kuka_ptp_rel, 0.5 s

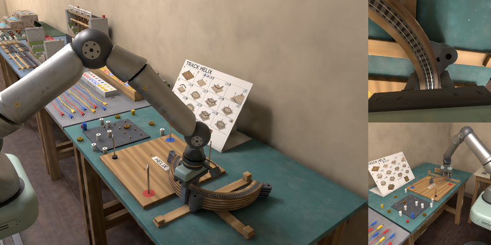R joints 17 49 -14 91 18 48 38, 543 -241 25, -5 7 -100, -97 -22 3, 35. Torso joints 512. Base. Camera 37 -886 691, 53 72 -45, 81 -59 3

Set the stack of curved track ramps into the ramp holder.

PTP_REL {A1 3.12, A2 -3.98, A3 0.76, A4 -4.49, A5 -5.24, A6 7.03, A7 -10.86}
GRIP(0.1)
